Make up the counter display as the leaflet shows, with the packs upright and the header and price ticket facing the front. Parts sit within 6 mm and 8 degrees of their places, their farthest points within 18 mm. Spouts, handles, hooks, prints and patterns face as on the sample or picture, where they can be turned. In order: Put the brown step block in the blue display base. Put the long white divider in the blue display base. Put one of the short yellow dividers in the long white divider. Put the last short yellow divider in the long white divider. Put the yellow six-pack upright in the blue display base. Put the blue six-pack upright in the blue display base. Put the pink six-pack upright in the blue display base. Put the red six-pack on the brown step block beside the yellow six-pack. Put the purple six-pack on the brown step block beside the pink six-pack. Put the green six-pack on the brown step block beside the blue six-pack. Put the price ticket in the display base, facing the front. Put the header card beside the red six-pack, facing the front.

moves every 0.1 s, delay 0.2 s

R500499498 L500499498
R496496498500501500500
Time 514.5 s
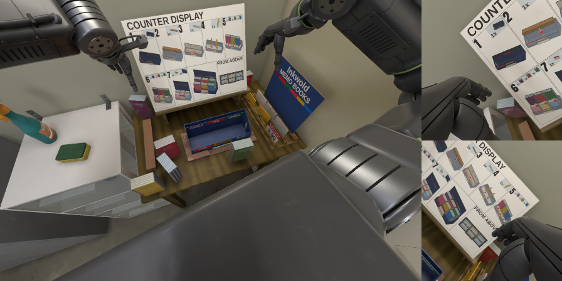C560 R542563356500600500453500588081t513490603i518589604m503590605r489590602l476588586e612548298 L439572343500600500547500412081t513510603i518411604m503410605r489410602l476412586e404516261 E473560

R490491497500502500500
R479484495500504500500
R469477494500506500500
R459473493500507500500
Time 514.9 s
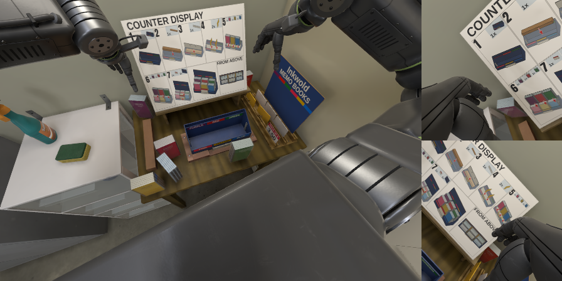C560 R540562356500600500455500589081t513490603i518589604m503590605r489590602l476588586e611546299 L439572342500600500547500412081t513510603i518411604m503410605r489410602l476412586e404516261 E473560

R453472492499508500500e473426512
R452473491500507500500e466421506
R454474491501507500500e462425500
R460477491501506501500e464442499
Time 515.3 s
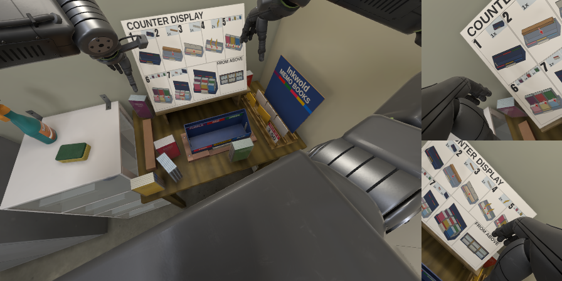C560 R526553354500600499462501592081t513490603i518589604m503590605r489590602l476588586e606527303 L439572342500600500547500412081t513510603i518411604m503410605r489410602l476412586e404516261 E473560

R468481493501505501500
R479488495
R489494497
L500500499
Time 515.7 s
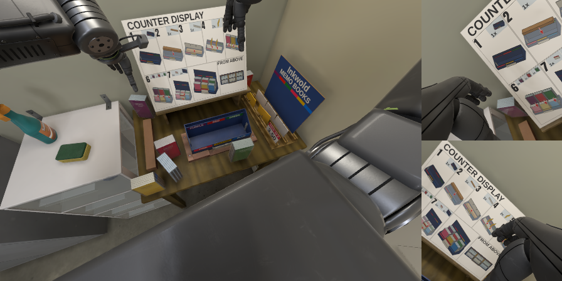C560 R513546351501600500469500595081t513490603i518589604m503590605r489590602l476588586e594505304 L439572343500600500547500412081t513510603i518411604m503410605r489410602l476412586e405516261 E473560

hold
hold
hold
hold
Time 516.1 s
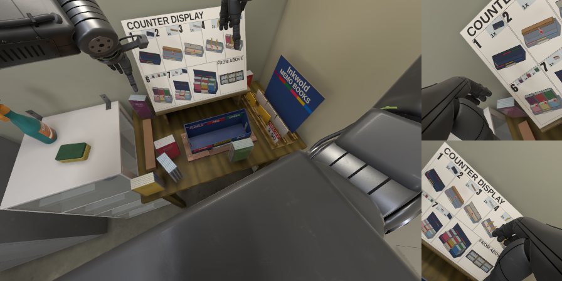C560 R512545351500600500469500595081t513490603i518589604m503590605r489590602l476588586e591502303 L439572342500600500547500412081t513510603i518411604m503410605r489410602l476412586e405516261 E473560

R500499498
R500498497
hold
hold
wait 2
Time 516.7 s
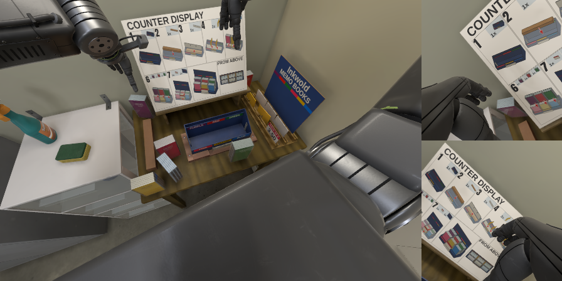C560 R512545351500600500469500595081t513490603i518589604m503590605r489590602l476588586e591503303 L439572342500600500547500412081t513510603i518411604m503410605r489410602l476412586e405516261 E473560

B500500497
B499501489
B499501478
B498502467
B497503457
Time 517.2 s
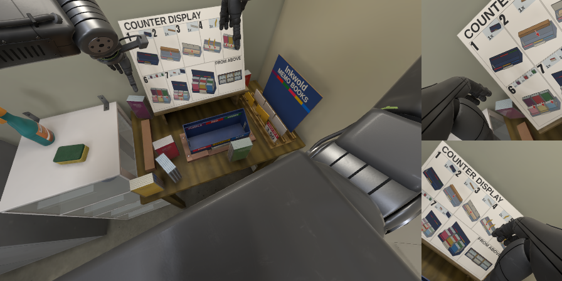C560 R512545351500600500469500595081t513490603i518589604m503590605r489590602l476588586e591502304 L439572342500600500547500412081t513510603i518411604m503410605r489410602l476412586e405516260 E473560

B497503448
B497503440
B496504434
B495505428
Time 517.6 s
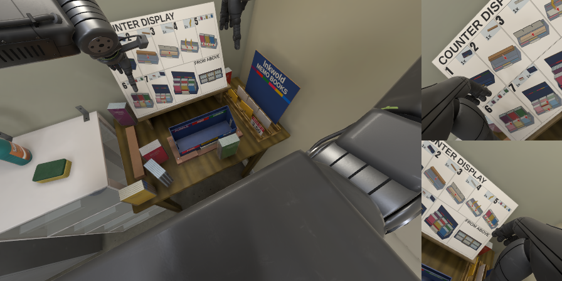C560 R512545351500600500469500595081t513490603i518589604m503590605r489590602l476588586e590503305 L439572342500600500547500412081t513510603i518411604m503410605r489410602l476412586e404516259 E473560

B496505424
B496505422
B495505421
B495505422
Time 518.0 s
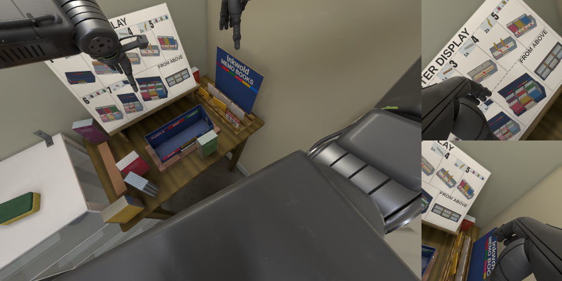C560 R512545351500600500469500595081t513490603i518589604m503590605r489590602l476588586e589503306 L439572342500600500547500412081t513510603i518411604m503410605r489410602l476412586e404516258 E473560

B496504424
B496504428
B496504434
B497504441
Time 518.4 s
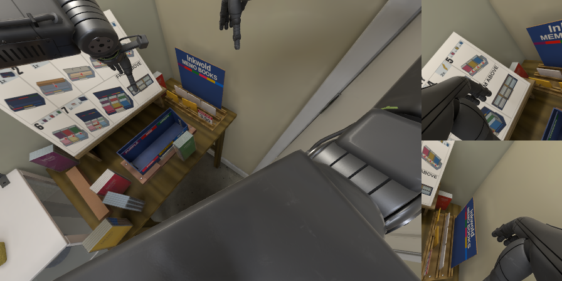C560 R512545351500600500469500595081t513490603i518589604m503590605r489590602l476588586e589503306 L439572343500600500547500412081t513510603i518411604m503410605r489410602l476412586e404516258 E473560

B497503449
B497503458
B498502468
B499501479
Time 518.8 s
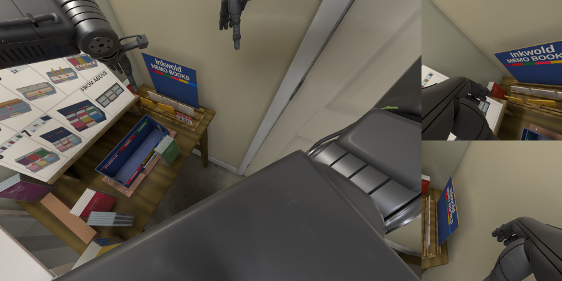C560 R512545351500600500469500595081t513490603i518589604m503590605r489590602l476588586e590503305 L439572342500600500547500412081t513510603i518411604m503410605r489410602l476412586e404516259 E473560

B500500490
hold
hold
hold
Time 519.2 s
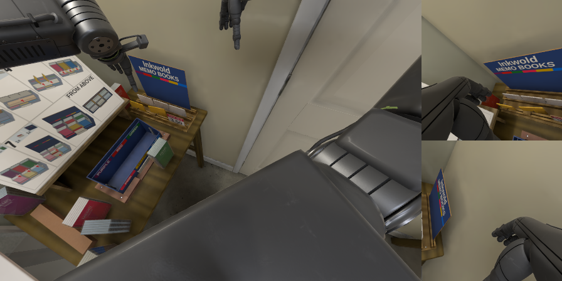C560 R512545351500600500469500595081t513490603i518589604m503590605r489590602l476588586e591503303 L439572343500600500547500412081t513510603i518411604m503410605r489410602l476412586e404516261 E473560

hold
hold
hold
hold
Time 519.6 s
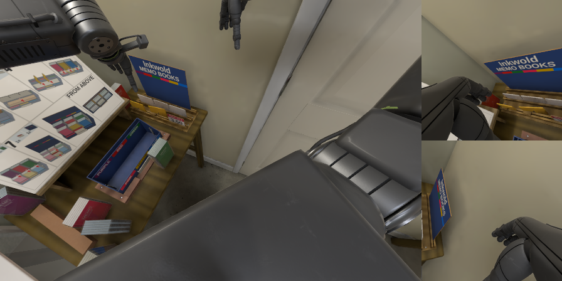C560 R512545351500600500469500595081t513490603i518589604m503590605r489590602l476588586e591503303 L439572342500600500547500412081t513510603i518411604m503410605r489410602l476412586e405516261 E473560

hold
E510499
E534496
E567492
E599488
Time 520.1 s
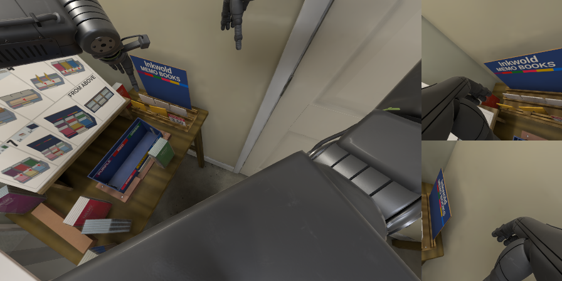C560 R514545350500600500471500596081t513490603i518589604m503590605r489590602l476588586e593503301 L442572344500600500545500411081t513510603i518411604m503410605r489410602l476412586e405516263 E474560

E625485
E640484
E642484
E631485
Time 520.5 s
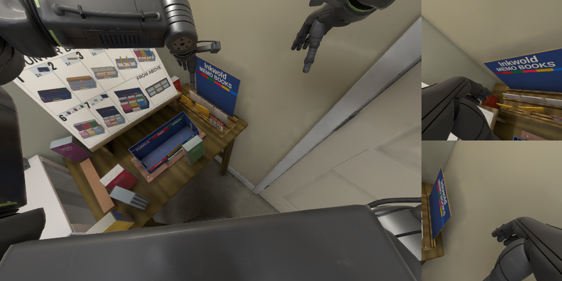C557 R563546334500600500513500599081t513490603i518589604m503590605r489590602l476588586e614504257 L494573358500600500504500400081t513510603i518411604m503410605r489410602l476412586e428517299 E499557

E608487
E576491
hold
hold
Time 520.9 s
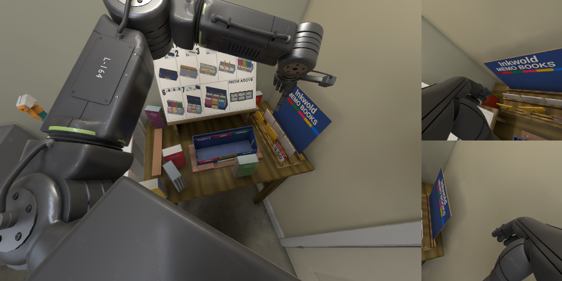C554 R608547286500600500563500578081t513490603i518589604m503590605r489590602l476588586e612505193 L562574342500600500452500413081t513510603i518411604m503410605r489410602l476412586e475519326 E530554

hold
hold
hold
hold
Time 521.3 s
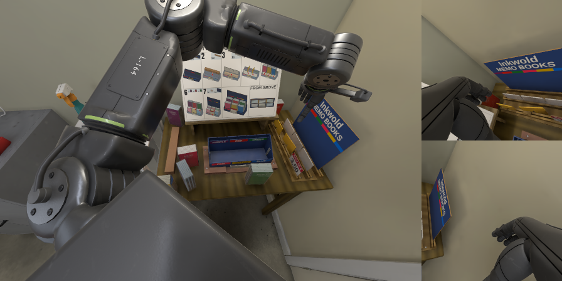C553 R614547275500600500570500571081t513490603i518589604m503590605r489590602l476588586e608505182 L573575335500600500443500418081t513510603i518411604m503410605r489410602l476412586e485519328 E536553

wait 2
Li499500500m500510501r500506501l500501500
Li497500500m500537490r500528499l501515506
Li496500500m501549469r501552479l504541500
Li496500500m502536462r502547457l506552478
Lm501516472r500525460l504536462
Lm501504488r501505475l501513467
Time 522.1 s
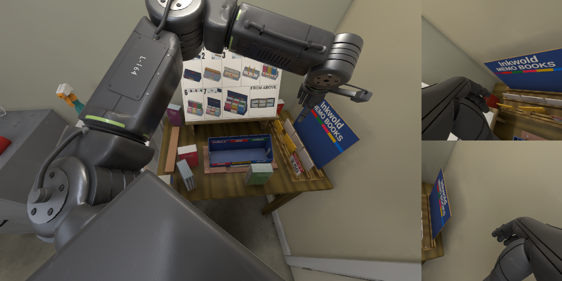C553 R614547275500600500570500571081t513490603i518589604m503590605r489590602l476588586e608505182 L573575335500600500443500418068t513510603i515411604m504448594r491442599l478431592e485519328 E536553

Lm500502494l500500485
Lm500500496r500499497l500500495
L494501499500501500500t500495501i500505501m500500497r500499498l501500497
L484503498500503500500
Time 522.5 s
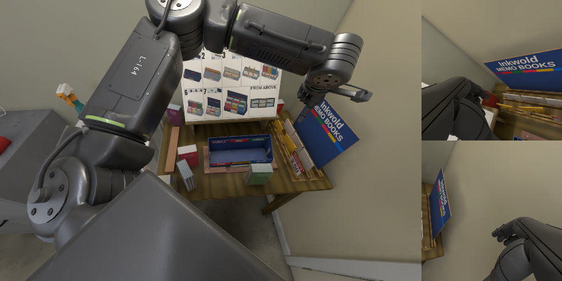C553 R614547275500600500570500571081t513490603i518589604m503590605r489590602l476588586e608505182 L573575335500600500443500418060t513511603i513412604m505463565r491467557l482467553e485519328 E536553

L469508498500506500500t500495501i500505501
L454513498500509500500t500495501i500499500
L442517497499512500500t500485502i500509501m500500498r500500499l500500498
L435520497499513500500t500498500i500498499m501500500r500500501l500499500e434512512
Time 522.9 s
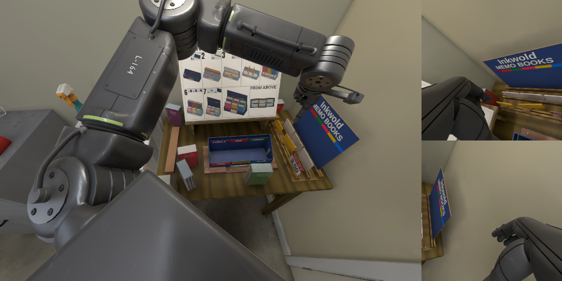C553 R613548275500600500570500571081t513490603i518589604m503590605r489590602l476588586e608505182 L569576335500600500441500420051t513506604i513421607m505463562r491466555l482467550e480519330 E536553

L432522498499514500500t500492501i500504501m500500499r500500499l500500499e428516508
L432523499498514500500t500505499i500493498m500500501r500500501l500500501e426519502
L432523501498515500500t500497500i500503500r500501500e424524496
L433523502498515501500t501484499i501517500m500500498r500500498l500500499
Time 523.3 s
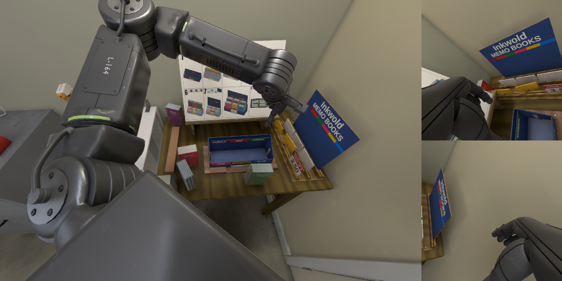C553 R614547275500600500570500571081t513490603i518589604m503590605r489590602l476588586e608505182 L549582334500600500429500429042t513498606i513423607m506463562r492466555l482467550e459523334 E536553

L433524503499515501500t502469497i502530497l501500498
L433525504499514500500t502472496i502525495m500500497r500500497
L434525505499514500500t499520499i499478497m500500502r500500502l500500501
L435526506499514500500t498530501r500500502
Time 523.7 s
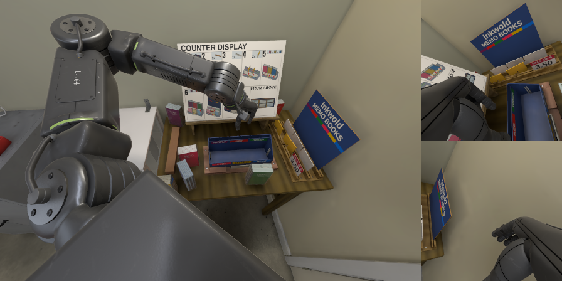C553 R614547275500600500570500571081t513490603i518589604m503590605r489590602l476588586e608505182 L526591334500600498418499443017t514482605i514441608m505463560r492466554l482467549e432532331 E536553

L436526508500513500500
L436527509500513500500r500500501
L436528511501512501500
L437530512501512501500
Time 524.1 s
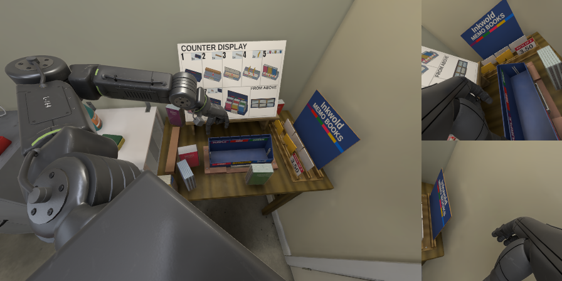C553 R614547275500600500570500571081t513490603i518589604m503590605r489590602l476588586e609505182 L503600336501600497410499457044t513499605i513421606m505463562r492466555l482467550e408546317 E536553

L439531513501512501500
L441533515501512500500
L443536516502512500500
L445540517502511500500
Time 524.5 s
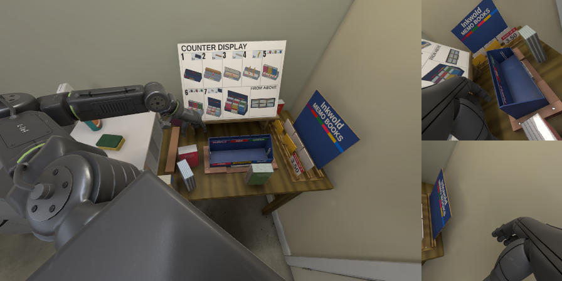C553 R614547275500600500570500571081t513490603i518589604m503590605r489590602l476588586e609505183 L481610340500600498405500470048t512502605i513419605m505463562r492466555l482467550e395555300 E536553

L450544516502511501500
L457548516502511501500e505492512
L467549513502511501500e510489522
L479544509501509501500e514489528
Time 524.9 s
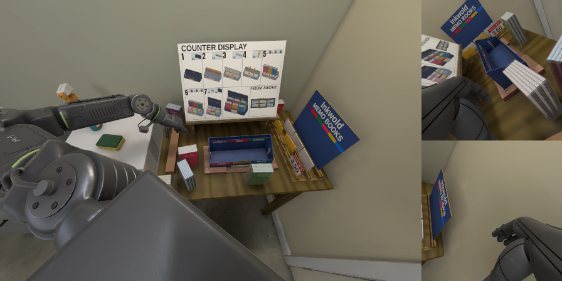C553 R614547275500600500570500571081t513490603i518589604m503590605r489590602l476588586e609505183 L462624346501600499401501483048t512502605i513419605m505463562r492466555l482467550e392558292 E536553

L489533505501506501500e513493524
L496518501
hold
hold
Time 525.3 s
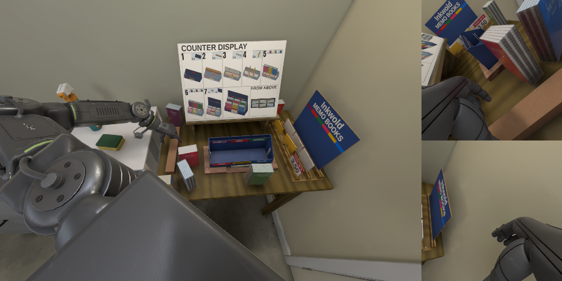C553 R614547275500600500570500571081t513490603i518589604m503590605r489590602l476588586e609505182 L453639349500600499400500494048t512502605i513419605m505463562r492466555l482467550e395554300 E536553

hold
hold
hold
hold
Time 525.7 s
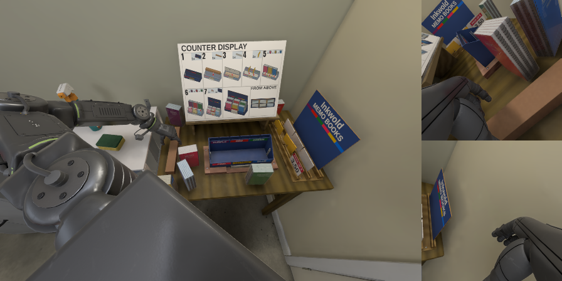C553 R614547275500600500570500571081t513490603i518589604m503590605r489590602l476588586e609505183 L453641349500600500400500495048t512502605i513419605m505463562r492466555l482467550e396554302 E536553

hold
L500498498
hold
hold
hold
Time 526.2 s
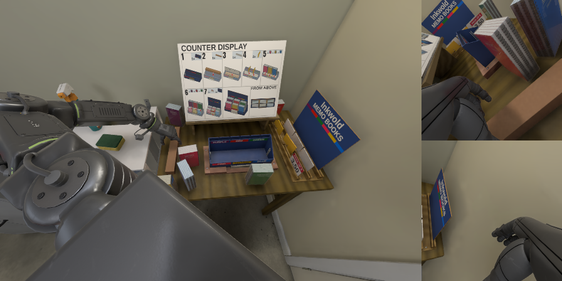C553 R614547275500600500570500571081t513490603i518589604m503590605r489590602l476588586e609505182 L453641349500600500400500495048t512502605i513419605m505463562r492466555l482467550e396554302 E536553

L500507499t500498500i500502500
L501514499t500493500i500508500
L501519499501501500500t500489500i500512500
L501519499t500489500i500512500
L500514499t500490500i500512500
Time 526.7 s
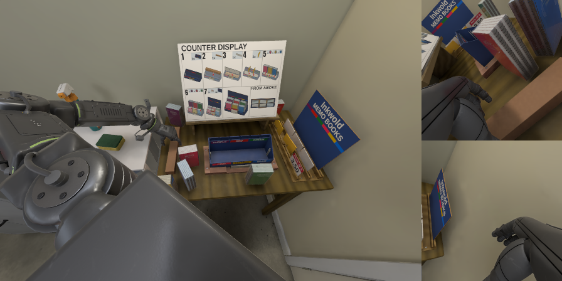C553 R614547275500600500570500571081t513490603i518589604m503590605r489590602l476588586e609505183 L453643349500600500400500495044t512500605i513423605m505463562r492466555l482467550e397554303 E536553

Lt500491500i500505500
Lt500492500i500505500
Lt500501500
Lt501496499i501510498m500500498r500500498l501500499
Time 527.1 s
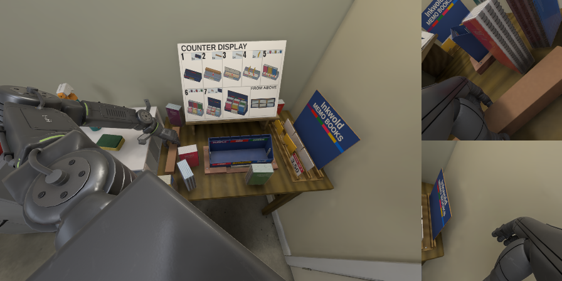C553 R614547275500600500570500571081t513490603i518589604m503590605r489590602l476588586e609505182 L453648349500600501400500496025t512487605i513436605m505463562r492466555l482467550e399554307 E536553

Lt502490498i502515497m500500497l501500498
Lt501487498r500500497
Lt501483497i501515497m500500497l501500498
L500494499500500499500i501515497r500500498l500500498
